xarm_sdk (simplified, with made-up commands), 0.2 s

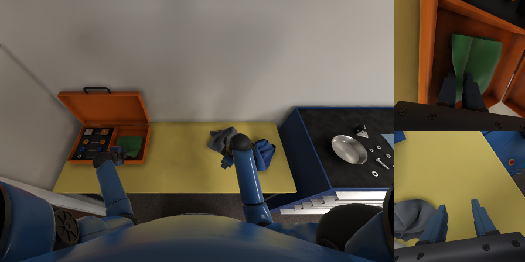R 410 -148 112, 5 8 -100, -84 54 0, 44. L 498 410 36, 56 0 -83, 83 1 56, 16. Base. Head 0 57. Camera 100 0 887, 54 0 -84, 0 -100 0
right.set_servo_cartesian([409.9, -148.2, 111.8, 179.9, 5.4, -122.8])
right.set_gripper_position(396)
left.set_servo_cartesian([498.1, 409.7, 36.2, 145.7, 0.0, 90.4])
left.set_gripper_position(148)
base.move(0.0, 0.0, 0.0)
head.move(0.0, 57.4)

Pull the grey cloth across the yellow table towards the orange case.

right.set_servo_cartesian([409.8, -148.3, 111.9, 179.9, 5.4, -122.8])
left.set_servo_cartesian([495.2, 409.8, 40.9, 145.7, 0.0, 90.4])
base.move(0.1, 0.0, 0.0)
